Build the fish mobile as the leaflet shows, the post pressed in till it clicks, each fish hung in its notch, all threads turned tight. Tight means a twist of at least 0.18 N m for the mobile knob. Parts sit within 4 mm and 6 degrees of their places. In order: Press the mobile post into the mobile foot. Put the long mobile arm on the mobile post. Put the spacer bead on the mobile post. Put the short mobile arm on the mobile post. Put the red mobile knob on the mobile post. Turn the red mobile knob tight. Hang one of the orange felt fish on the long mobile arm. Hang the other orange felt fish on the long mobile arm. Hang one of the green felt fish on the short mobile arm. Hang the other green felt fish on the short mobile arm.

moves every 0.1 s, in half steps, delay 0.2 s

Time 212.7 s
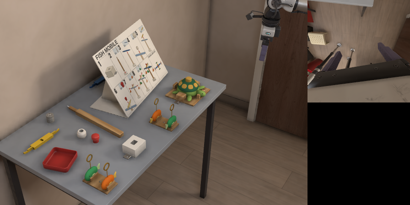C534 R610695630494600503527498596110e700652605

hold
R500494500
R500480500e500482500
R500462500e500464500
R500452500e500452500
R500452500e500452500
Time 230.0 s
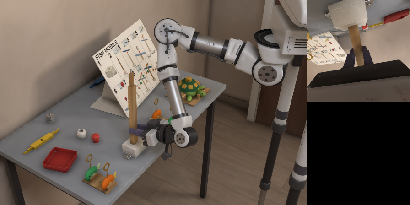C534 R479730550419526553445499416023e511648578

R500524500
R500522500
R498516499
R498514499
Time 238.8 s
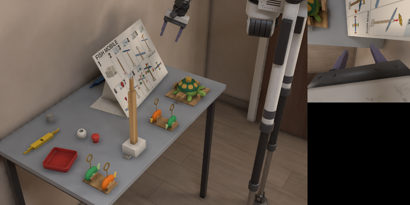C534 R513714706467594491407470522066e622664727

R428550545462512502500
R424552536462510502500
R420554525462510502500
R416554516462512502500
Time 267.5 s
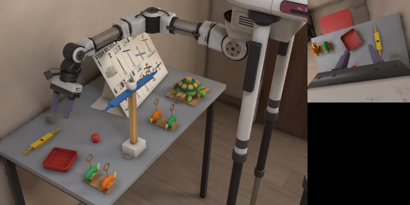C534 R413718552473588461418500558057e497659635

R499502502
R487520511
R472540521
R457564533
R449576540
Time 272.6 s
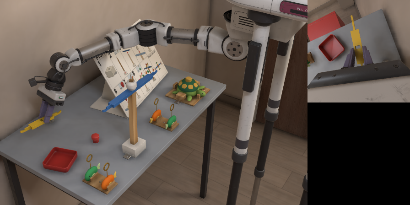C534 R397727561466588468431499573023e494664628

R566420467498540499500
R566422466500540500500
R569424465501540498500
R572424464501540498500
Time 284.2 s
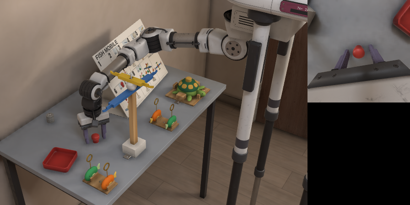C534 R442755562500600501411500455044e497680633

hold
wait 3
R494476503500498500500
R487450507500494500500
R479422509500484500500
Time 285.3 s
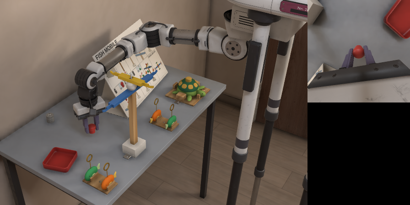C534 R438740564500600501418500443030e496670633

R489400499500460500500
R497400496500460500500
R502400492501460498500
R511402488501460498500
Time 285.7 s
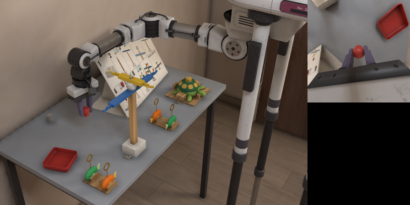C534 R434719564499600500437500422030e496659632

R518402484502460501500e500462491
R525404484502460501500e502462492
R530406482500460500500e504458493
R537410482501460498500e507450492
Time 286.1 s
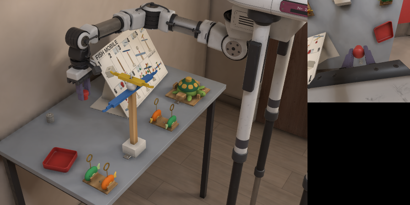C534 R437700562499600501461500408030e496651631

R544412478501460498500e515434494
R551416478500460500500e517434498
R557422479500462500500
R566430479501460498500
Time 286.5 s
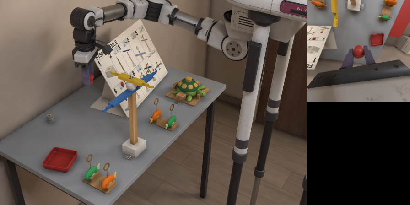C534 R444681558499600501488501401030e498639630

R573436478501460498500
R580446478501460498500
R587460479500462500500
R587480479500464500500
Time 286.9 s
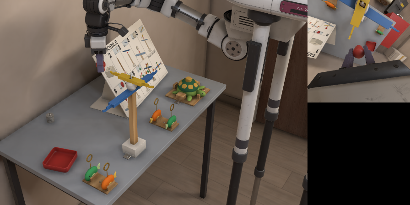C534 R458667554499600501516501401030e501633631

R583498481501466498500
R569518483499474497500
R553532486499484497500
R532536492499492497500
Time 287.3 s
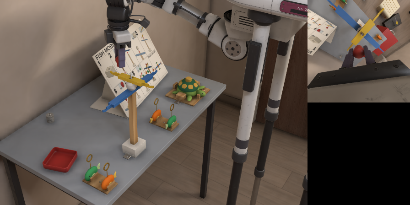C534 R475664550499600501540501408030e502632633

R516532495
R505518498
R503508499500500500500
R500500500
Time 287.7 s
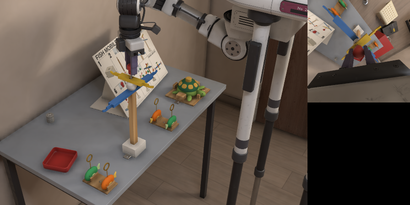C534 R481670548500600500545501411030e502635634

hold
hold
R495500504
R492498507
R493500505
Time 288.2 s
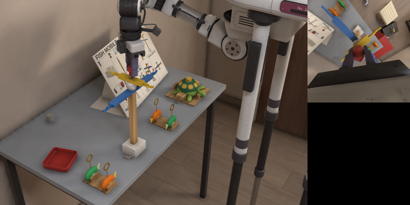C534 R481670548500600500545501411030e502635634

R496500503
hold
hold
R498500499
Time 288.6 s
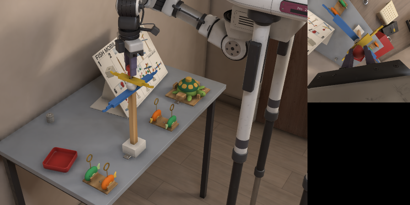C534 R480670549500600500545501411030e502636634

R496504498500502500500
R498506499
R500508500
R500508500
R500510500
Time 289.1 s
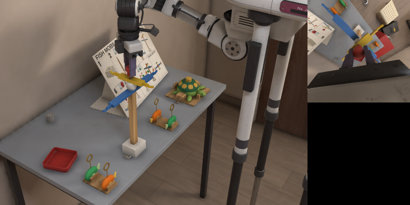C534 R480671549500600501544501410030e502636634

R498512499
R500512500
hold
hold
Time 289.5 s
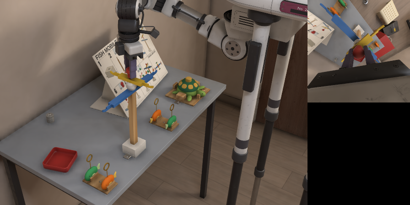C534 R480673549500600501544500410030e501637635

hold
R498504499499544502500
R498504499499586502500
R498504499499612502500
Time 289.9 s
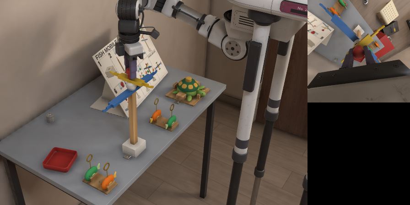C534 R480673549500600500536500407030e502636635

R498504499500614500500
R498504499500614500500e515472501
R498504499497614501500e509486500
R498504499497614501500e502500501
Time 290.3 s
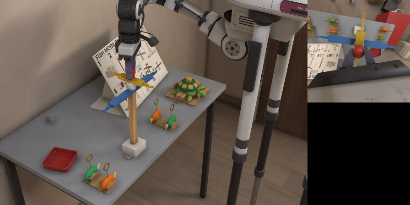C534 R480673549499600501461501408030e505628635

R498504499497614501500e502498501
R498504499499614502500e497504501
R496504498499614502500e500500500
R496504498499614502500e499504502
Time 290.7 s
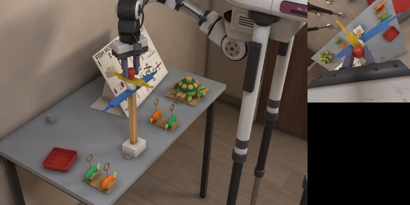C534 R480673549500600501407500462030e506628635

R496504498499616502500e502498501
R496504498499616502500e499502502
R496504498499614502500e502498501
R496504498499614502500e499504502
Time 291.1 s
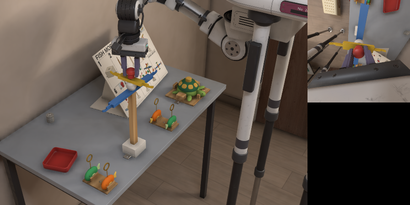C534 R480673549500600501408500539030e506628635

R496504498499614502500e502498501
R496504498501616503500e498502499
R496504498501616503500e500498500
R496504498499614502500e498502499
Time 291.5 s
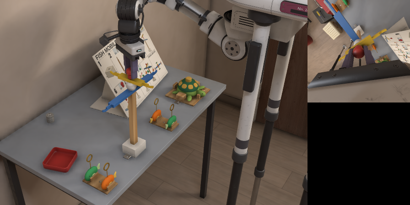C534 R480673549500600500462500593030e506628636

R496504500499614502500e502498501
R496504500500614500500e498502499
R496504500500614500500e500500500
R496504500499614502500e498502499
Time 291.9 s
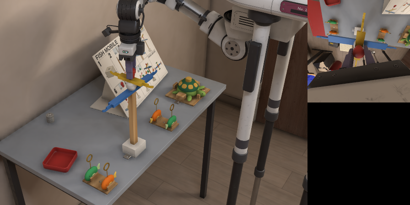C534 R480673549500600500539500592030e506628636

R496504500499616502500e502498501
R496504500499616502500
R496504500499608502500e519468499
R496504500499570502500
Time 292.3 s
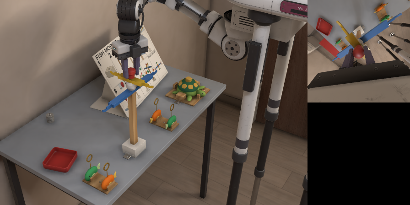C534 R480673549500600500593500538030e507626635

R496504500499530502500
hold
hold
R497504501499500502510
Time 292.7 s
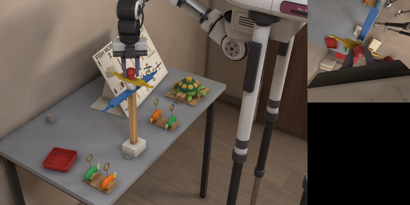C534 R480673549500600500600500508030e508623635

hold
hold
hold
R500500500502492501500
R501498498502454501500
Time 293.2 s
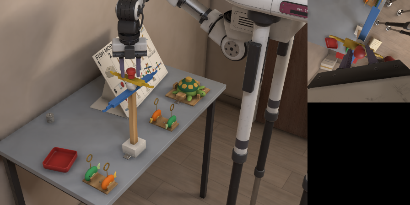C534 R479674549500600500600500508040e509623636

R501498498500412500500
R500500500500386500500
R500500500500380500500e473552499
R500502500502380501500
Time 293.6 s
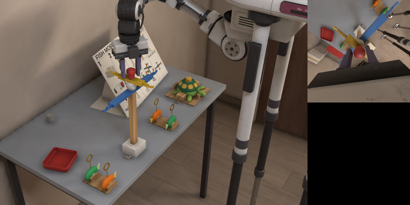C534 R480674549500600500584500555040e506629636

R500502500503380499500
R500500500503380499500e493512496
R500498500500380500500
R499500502500380500500e504496502
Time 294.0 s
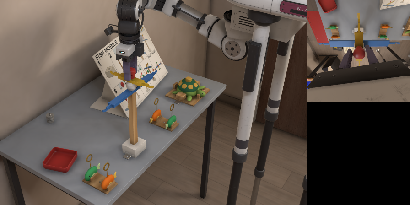C534 R480674549500600501516499599040e502636635

R500502500500380500500
R500500500502380501500e504488500
R501500498500380500500
R500500500502380501500e504488500
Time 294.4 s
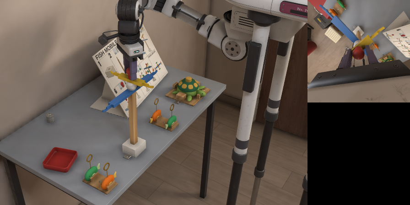C534 R480674549500600500437499578040e502637635

R500502500501380498500
R499500502503380499500e502496501
R500500500501380498500e500500500
R500498500500380500500e504492502
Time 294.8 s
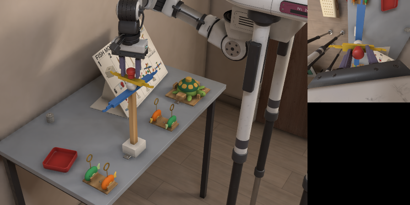C534 R480674549500600501400500506040e501637635

R500500500500380500500e501502503
R500500500500380500500e502496501
R500500500501380498500e500500500
R500500500501380498500e496506498
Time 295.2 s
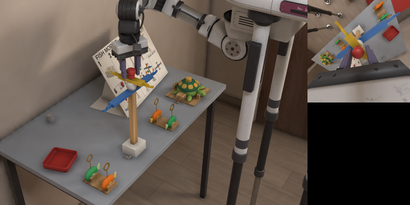C534 R480674549499600500428500430040e502636635

R500500500500378500500e500502500
R500500500500378500500e500502500
R500500500502380501500e502496501
R500500500502380501500e498502499
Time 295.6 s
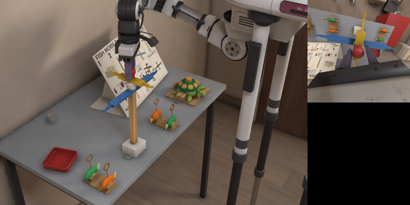C534 R480674549499600500504500400040e502636635

R500500500502380501500e502494501
R500500500501380498500
R500500500501388498500e490522497
R500502500500426500500
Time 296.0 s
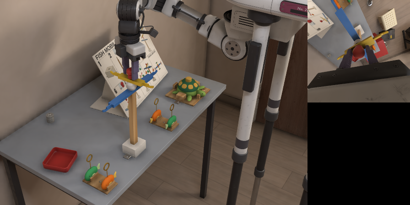C534 R480674549499600500577501436040e502637635

hold
R500500500500494500500
R500498500500500500460
hold
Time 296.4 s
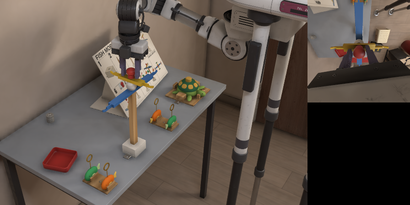C534 R480674549499600500593501464040e500640635

R500500500
hold
hold
hold
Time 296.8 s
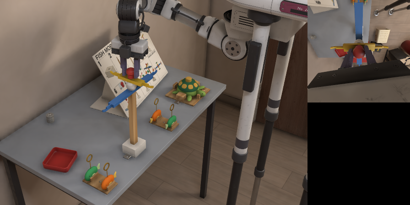C534 R480674549499600500593501464030e500640635

R497500501500508500500
R497500501500546500500
R497500501500590500500
R497500501500616500500
R497500501500622500500
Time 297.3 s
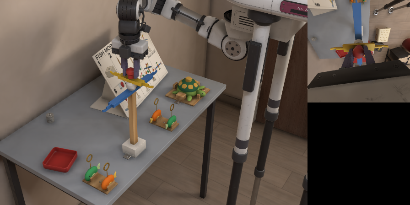C534 R480674549499600500585501447030e502637635

R498500499500622500500
R498500499499622502500e515470501
R498500499499622502500e511482501
R498500499497622501500e504496502
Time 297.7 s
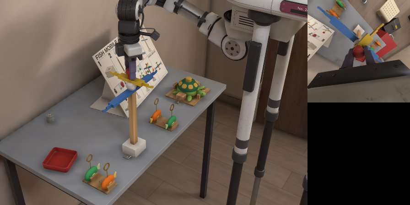C534 R480674549500600501518501402030e505629635

R498500499497622501500e504496502
R498500499497620501500e501500503
R498500499497620501500e502498501
R499500497498622504500e497506501
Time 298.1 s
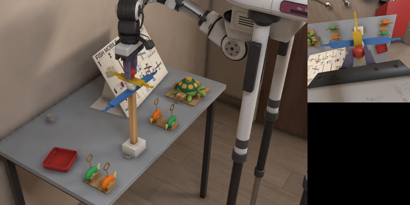C534 R480674549500600501439501421030e506628635

R497500496498622504500e502498501
R497500496498622504500e499504502
R496500498498622504500e504492500
R496500498498622504500e501502503
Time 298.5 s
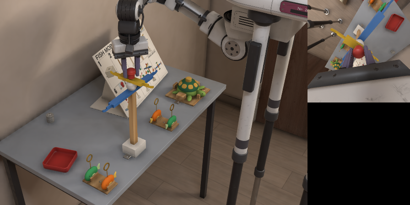C534 R480674550500600501400501492030e506628635

R496500498498622504500e502498501
R495500497499620502500e498504499
R495500497499620502500e501496498
R495500497501622503500e498500499
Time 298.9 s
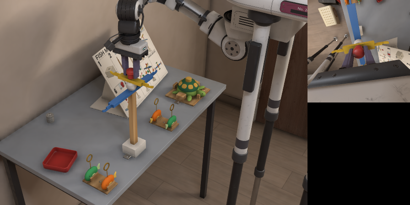C534 R480674550500600501427500568030e506628636

R495500497501622503500e496504498
R494500499501622503500e500500500
R494500499499622502500e502498501
R494500499499622502500e503494499
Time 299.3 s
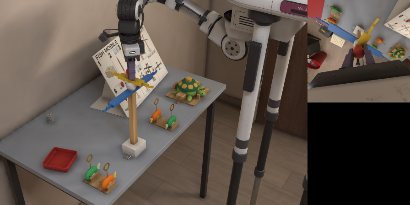C534 R480674549500600500501500600030e506628636

R496500500499622502500e501498498
R496500500499622502500e503494499
R496500500499622502500
R496500500499614502500e513474498
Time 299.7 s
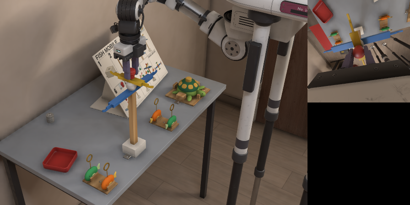C534 R480674549500600500575500566030e506628636

R496500500499576502500
Re500502500
hold
hold
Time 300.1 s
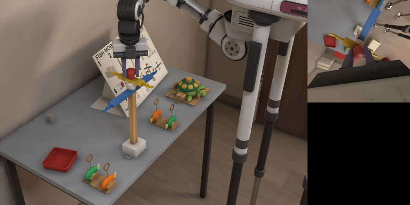C534 R480674549500600500600500508030e508624635

hold
R497500501501500503510
hold
hold
hold
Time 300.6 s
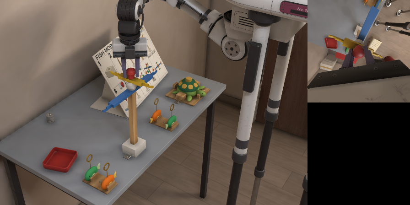C534 R480674549500600500600500508030e508625635

hold
R500500500500500500500
R500500500500476500500
R500500500500432500500
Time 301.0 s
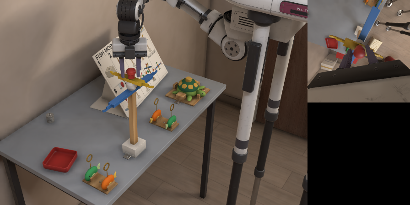C534 R480674549499600500600501508040e508625635

R500500500500396500500
R500500500501382498500e474550497
R500500500503380499500
R500500500502378501500
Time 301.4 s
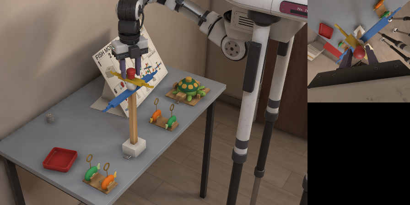C534 R480674549500600500578500563040e504631636

R500500500500378500500e492516498
R500500500500380500500
R500500500500382500500e503492499
R500500500500380500500
